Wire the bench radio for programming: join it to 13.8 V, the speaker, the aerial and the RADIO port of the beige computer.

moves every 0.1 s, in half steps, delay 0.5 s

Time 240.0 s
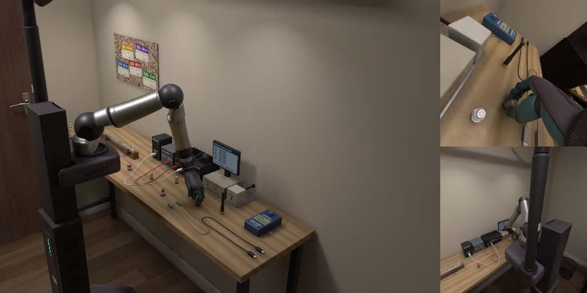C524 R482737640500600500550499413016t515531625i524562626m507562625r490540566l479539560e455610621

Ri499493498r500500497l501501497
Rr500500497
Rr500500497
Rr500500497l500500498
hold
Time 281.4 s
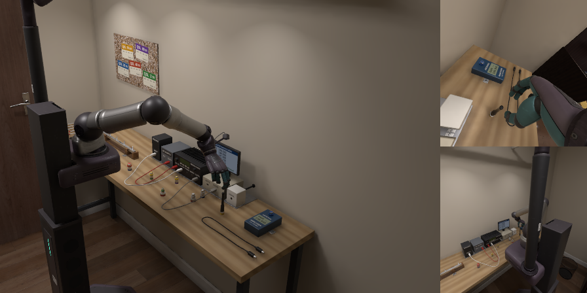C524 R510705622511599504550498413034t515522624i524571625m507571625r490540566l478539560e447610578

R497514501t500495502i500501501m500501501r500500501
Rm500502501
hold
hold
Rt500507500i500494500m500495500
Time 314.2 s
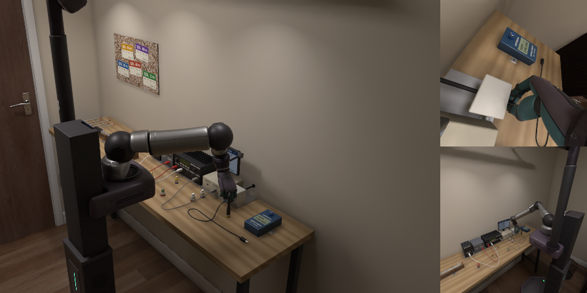C524 R518733637490597522548524415007t515538624i525559626m507560625r490543556l478541551e504631572

Rl500500501
Rt500501500i500499500r500500501
hold
R493494496
R483482493502502501500
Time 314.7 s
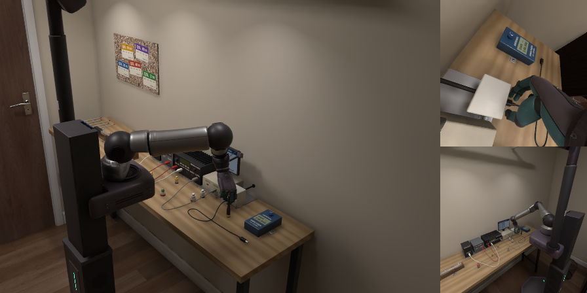C524 R517733637489597522548524415028t515525624i524568625m506568625r490540565l478539559e503631572

R466468490498504499500
R450456488492506493500
R432446482483512486500
R418438474473522478500
R424438452467538477500e488462546
R445444426470554481500
R478454400476570486500
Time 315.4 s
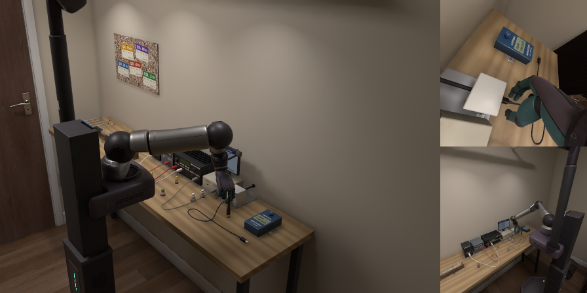C524 R514730636490597522546524415026t515526624i524568626m506567625r490540566l478539559e503629571

R507464387484580491500
R527474380491584495500
R539482377495586497500e498492398
R547488380497586498500e495502394
R556496385499586497500
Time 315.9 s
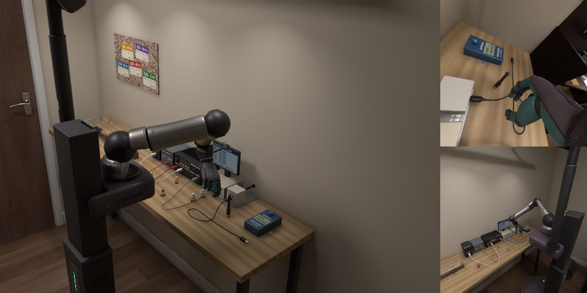C524 R501719627506600505528503404026t515526624i524567626m506567625r490540566l478539559e501621578

R565506389499584497500
R572518396499584497500
R574528406499580497500
R572534421499572497500
R564534440498560499500
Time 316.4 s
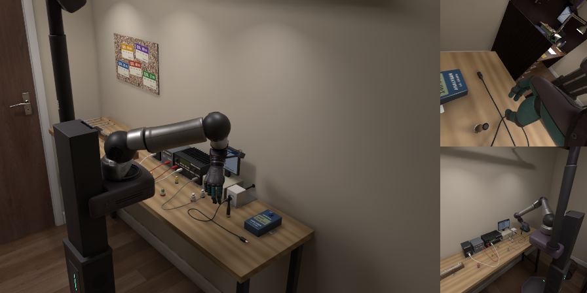C524 R508714603509599494470497405026t515526624i524567626m506567625r490540566l478539559e501618562

R551532458498544499500
R536524472498530499500
R522516485499518497500
hold
hold
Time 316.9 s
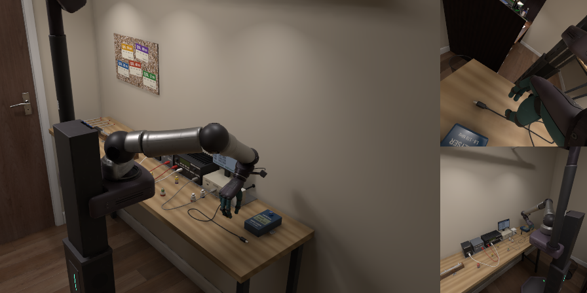C524 R522719583506599490424498435026t515526624i524567626m506567625r490540566l478539559e499622546

hold
R497498501500500500500
hold
hold
hold
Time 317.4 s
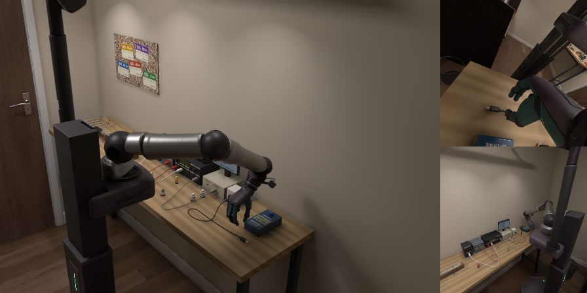C524 R529723579504599488413498450026t515526624i524567626m506567625r490540566l478539559e500628545

hold
hold
R497498501
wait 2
R500514496t500502500i499498500m500499500
R505530491502498501500t500508499i499495499m500496499r500500498l501501499
R507556488t500503500i500498500m500499500r499500500l501500500
R510574487503498502500t500498500i500501500m500501500r500500501
R506576490t500496501r500500501e508560507
R504566493i500502500
R502548497
R498534499
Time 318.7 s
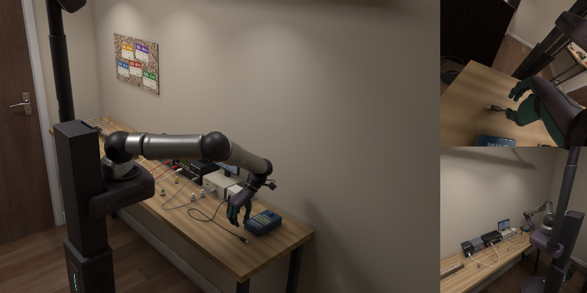C524 R529726578504599489413498450020t515530624i523564625m506565625r490540565l479539559e500629545

R498520499
R497510501
hold
hold
hold
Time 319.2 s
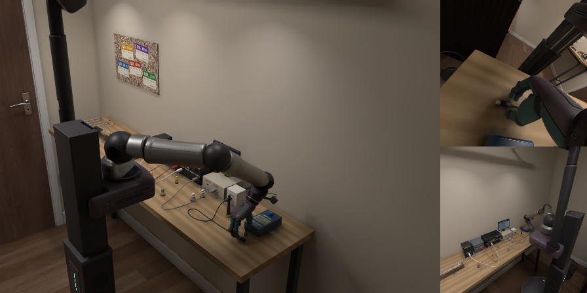C524 R531739577503599490414497450025t515527625i523567625m506567625r490540566l479539560e502639546

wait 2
R497502498t499506500i500495500m500496500
hold
Ri500495500m500496500
Rt500507499i500495500m500496500
Ri500495500m500496500
Rt500506499i500495500m500496500
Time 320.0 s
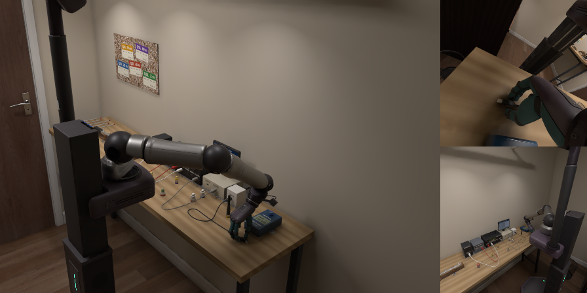C524 R531741577503599490414498449024t516527625i524567625m506567625r490540566l479539560e502641547

R496502500t501500500i500499500m500496501
Rm500496501
R497498501t501509498i499495499m500498499r500500499
R497492501t501518494i498491497m499495497r500500497l500500498
R495476502501496498500t502525490i498488495m499492495l501500497
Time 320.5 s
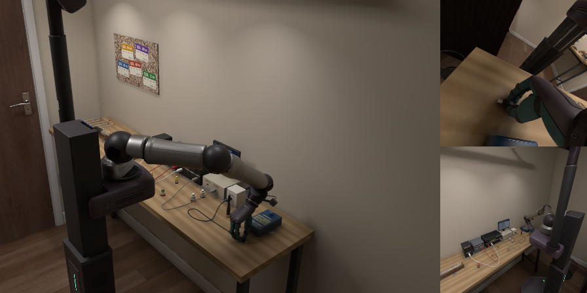C524 R531741576503599490414498449011t515534624i524559626m506560625r490540566l479539560e502641547

R489454503501490498500t502522491i498488495r500500497
R473434508499474497500t503522491i498487495m500490495r500500497l501501497
R454424516498456499500r500500497
R437430522498440499500r500500497l500500498
R426444525498428499500r500500497l500500498
